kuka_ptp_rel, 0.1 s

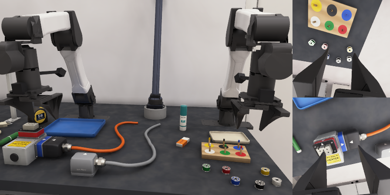R joints 0 26 73 82 88 3, 398 -294 117, -3 3 -100, 7 100 3, 75. L joints 2 25 76 79 88 1, 401 283 113, 1 -4 -100, 2 100 -4, 56. Camera 1026 85 327, -97 -12 -23, -12 99 0

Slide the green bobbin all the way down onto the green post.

L: PTP_REL {A1 2.48, A2 2.12, A3 -2.31, A4 0.14, A5 0.12, A6 2.40}
L: GRIP(47.4)
